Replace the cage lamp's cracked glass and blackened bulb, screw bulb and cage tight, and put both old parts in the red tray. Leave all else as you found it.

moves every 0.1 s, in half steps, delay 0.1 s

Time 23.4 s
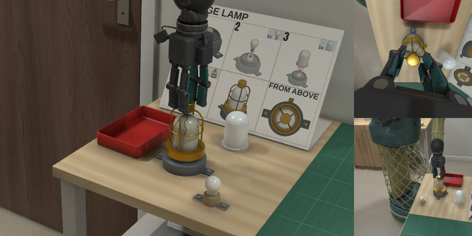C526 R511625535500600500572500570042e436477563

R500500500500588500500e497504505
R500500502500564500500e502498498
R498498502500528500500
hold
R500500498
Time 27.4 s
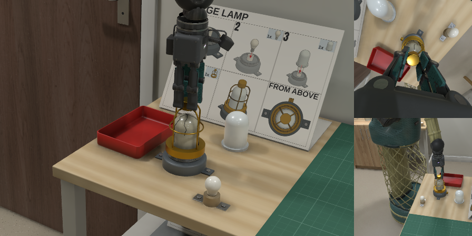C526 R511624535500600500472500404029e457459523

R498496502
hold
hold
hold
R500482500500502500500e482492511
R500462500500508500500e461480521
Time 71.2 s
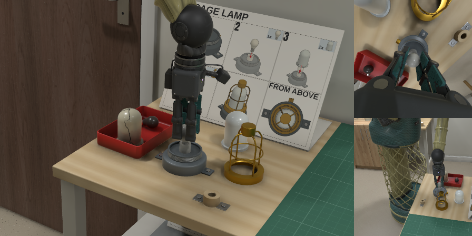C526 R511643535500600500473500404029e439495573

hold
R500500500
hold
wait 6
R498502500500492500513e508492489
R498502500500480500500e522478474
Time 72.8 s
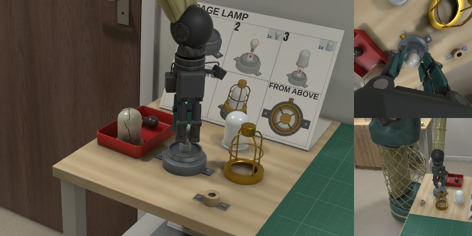C526 R511643535500600500523500403042e447487563

R500498500500398500500e535468446
R500500500500404500500
R500498500500410498500
R498500500500410500500
R500498500500406500500e530480449
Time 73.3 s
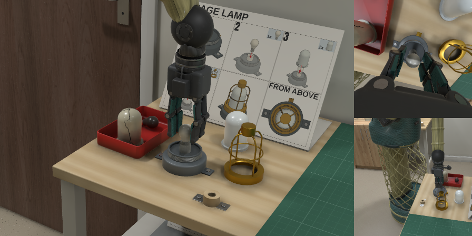C526 R511643535500600500589500454042e456479549

R500498500500400500500
R498498500500400500500e534482441
R500498500500400498500
R500498502500400498500
R500500502500402500500e526492450
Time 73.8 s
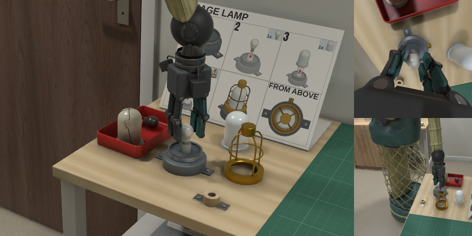C526 R511643535500600500585500552042e464474534

R500500500500404500500
R500498500500408500500e513496474
R500498500500408500500e506498491
R498498502500410500500e500500500
R498500502500410498500e500500500
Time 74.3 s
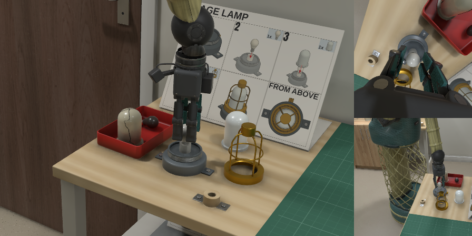C526 R511643535500600500510500600042e469472526

R500500500500408498500e500500502
R500500500500408500500e500498500
R500500500498408500500e500500498
R500498500500406500500e504498493
R498498500500400500500
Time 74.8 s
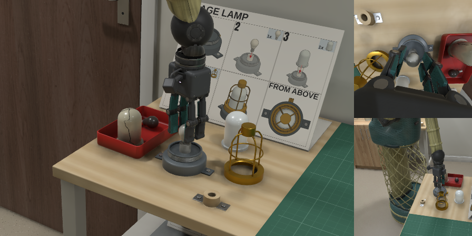C526 R511643535500600500430500571042e469472526

R498500500500398500500
R500500500500400500500
R500498500500426498500
R500498500500468498500
hold
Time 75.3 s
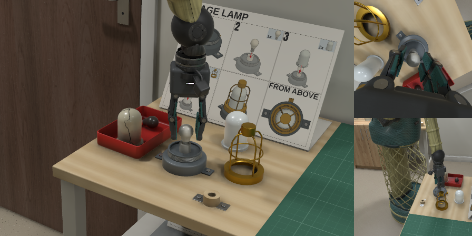C526 R511643535500600500400500492042e470472524

hold
R500500502500508500484e493502515
R498500502500520500500e487504526
R498500500500548502500
R500500500500572502500
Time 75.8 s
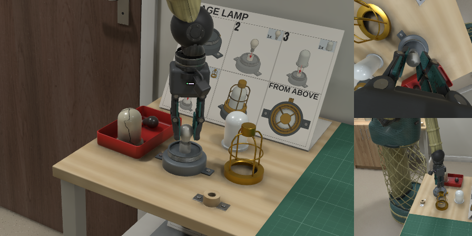C526 R511643535500600500400500495029e468472526

R498500500500588500500
R498500500500596500500
R498500500500600502500
R498502500498600502500e463520566
R498502500498598500500
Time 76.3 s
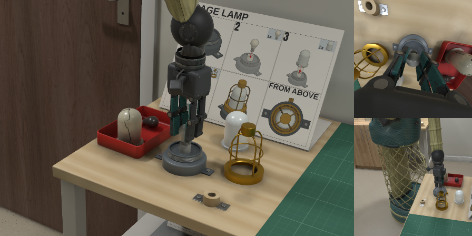C526 R511643535500600501429499571029e462475539

R498502500498592500500e472520549
R498502500500590502500
R498502500500596502500
R498502500498600500500e459536565
R498502500498600500500
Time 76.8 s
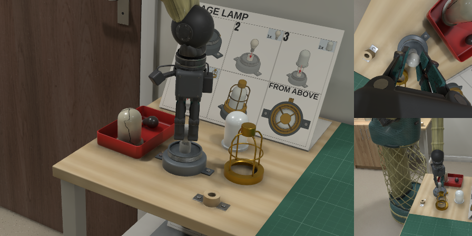C526 R511643535500600501514499599029e453480553

R498502500498602502500
R498504500498602502500e463540554
R498504500498600502500
R498504500500602502500
R498504500498598502500
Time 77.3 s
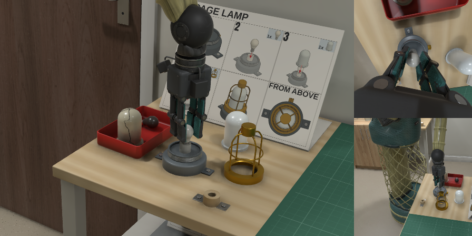C526 R511643535500600501590500544029e444490567

R498504500498594502500e483522525
R498504500498590502500e494512511
R498504500500588502500e505496495
R498504500500588500500e505496495
R498504500500588500500e499506504
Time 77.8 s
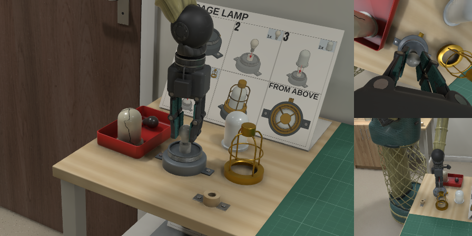C526 R511643535500600500591500458029e440494572

R498504500500588502500e505500497
R498504500500588502500e504504499
R498504500500588502500e502502500
R498504500500588502500e507498495
R498504500500588502500
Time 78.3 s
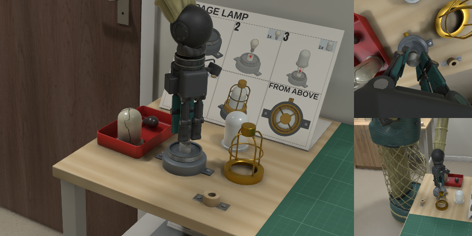C526 R511643535500600500529500404029e440494572

R498504500502586500500e505498495
R498504500500558500500e516486483
R498504500500522502500
hold
hold
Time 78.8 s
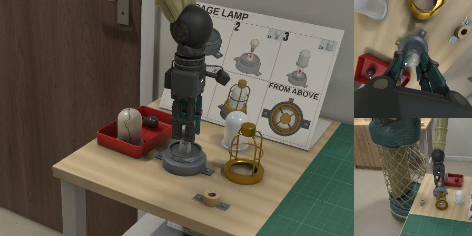C526 R511643535500600500469500405029e441493571

R500500502500500500500
hold
hold
hold
R500500500500496500513
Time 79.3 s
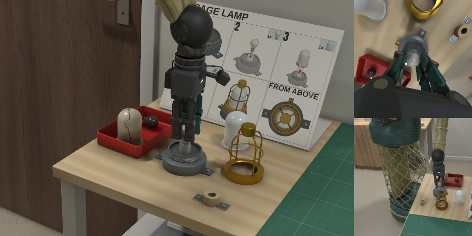C526 R511643535500600500468500405029e441493571

R500502500500490500500e511490488
R498502500500478500500e524476470
R498500498500450500500e536464454
R500500498500422500500e536462450
R500498500500408500500
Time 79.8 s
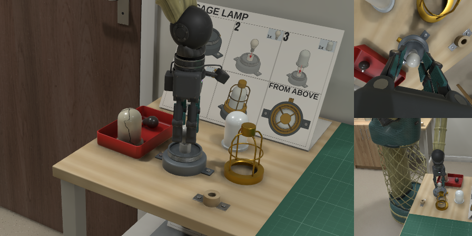C526 R510644535500600500487500401042e445489566

R500498502500400500500e534468450
R500498502500394500500e540464441
R500500498500394500500e541468439
R500498498500398500500
R500498500500406500500
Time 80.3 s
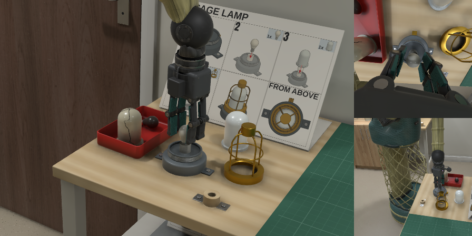C526 R511644535500600500580500440042e455480551

R498498502500408500500
R500498502500404498500e531482447
R500500500500398498500
R500500500500394500500e532486441
R500498500500396500500
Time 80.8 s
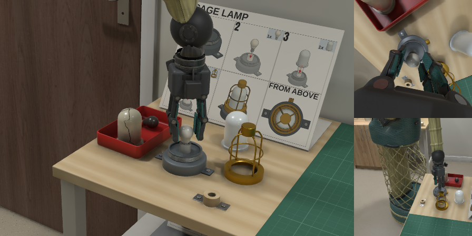C526 R511644535500600500596500530042e463475537

R500498500500396500500e528490449
R498500500500394500500
R500500500500396498500
R500500502500400500500
R498498502500400500500
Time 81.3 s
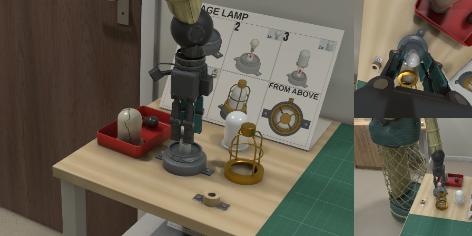C526 R511644535500600500526500596042e470472524

R498498502500400498500
R500498500500400498500
R500500498498398500500
R500500500498398500500
R500500502500400500500
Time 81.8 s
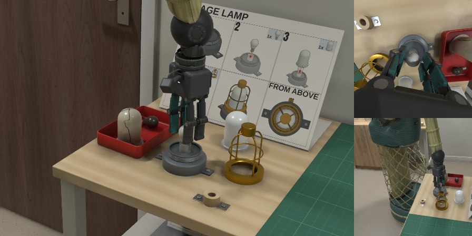C526 R511643535500600500443500582042e470472524

R498498500500398500500
R498500498500400500500
R500500500500430500500
R500500502500470500500
hold
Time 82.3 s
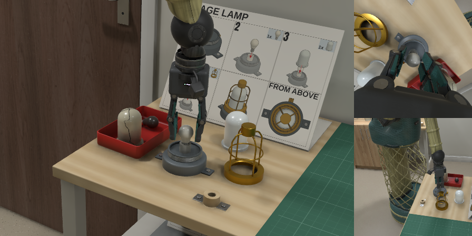C526 R511644535500600500400500508042e470472524

hold
R500498500500508500483e492500511
R500500500500520500500e487502524
R498500500500548500500
R500500500500574500500
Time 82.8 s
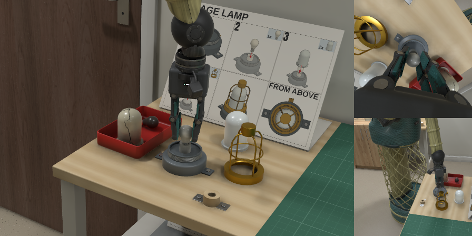C526 R511644535500600500402500519029e469473526

R500500500500590500500
R498500500500600500500
R498500500500606502500
R498500500498606502500e460522570
R498502502498602502500
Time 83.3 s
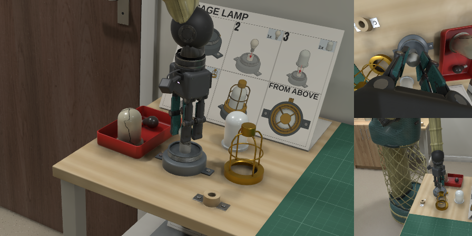C526 R511644535500600501455499589029e462475539

R498502500500598500500e469522553
R498502500500594500500e470522549
R498502500500596502500e464530558
R498502500498604502500e459536563
R498502502498608502500
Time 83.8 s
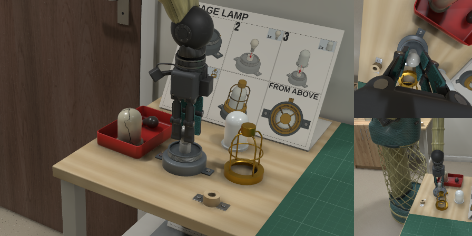C526 R511643535500600501546499589029e453481554

R498502502498608500500
R498502500498606502500e465540552
R498502500498606502500
R498504500500606502500
R498504500500602502500e475534536
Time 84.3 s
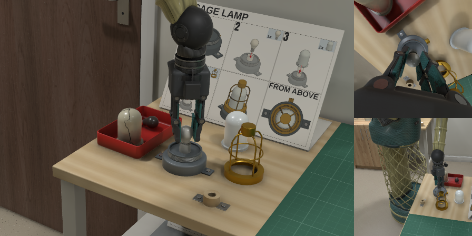C526 R511643535500600501600500505029e443491569

R498504502498598502500e488518518
R498504502498592502500e497508505
R498504500500586502500e516484481
R498502500502584502500e538462454
R500502500502576502500e543456445
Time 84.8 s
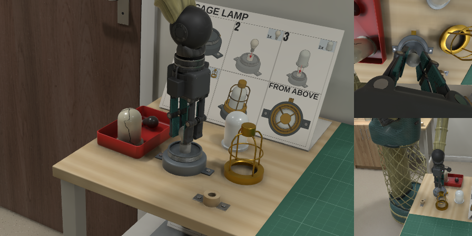C526 R511644535501600499566499425029e441494572

R500502500502568502500e539460447
R500502502502562500500e525476466
R500502502502554500500
R500502502502548500500e496510511
R498502502502544500500
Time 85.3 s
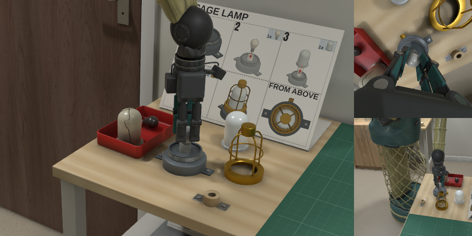C526 R511644535500600500513500401029e446487564

R498502500500532500500
R498502500500516502500
hold
R498502500500502500500
hold
R498502500500500500540
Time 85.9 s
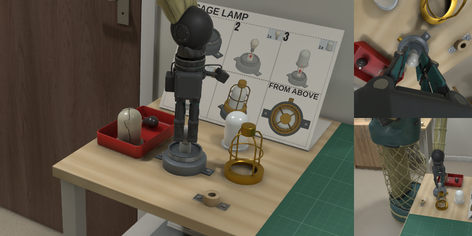C526 R511644535500600500494500400029e445489566

R498502500500500500540
R500500500500502500540
R500496500500502500533
R500494500
R500482500500494500500
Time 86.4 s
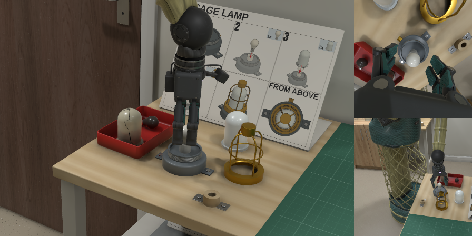C526 R510644535500600500493500400080e445489566

R500466500500484500500e493466482
R505454505500468500500e502444458
R514448511500448500500e503444456
R528460524500430500500e506466469
R545478539500416500500e519486475
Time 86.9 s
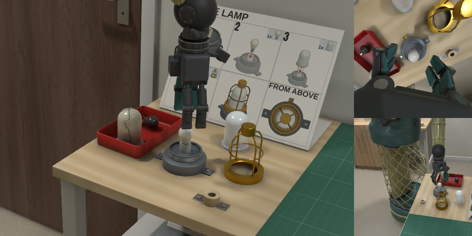C526 R512634536500600500518500402080e444479560

R552496545500412500500e531500476
R553504543500410500500e538506473
R551506541500410500500e536512481
R550508545500410498500e536516483
R554512547500410498500e541520478
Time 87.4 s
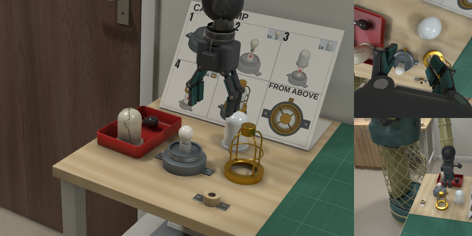C526 R527633548499600500589501455080e452479553

R556516548500410498500e539530487
R553514543502426498500e523538509
R540512534502448500500
R524506523500470498500
R509502508500488498500
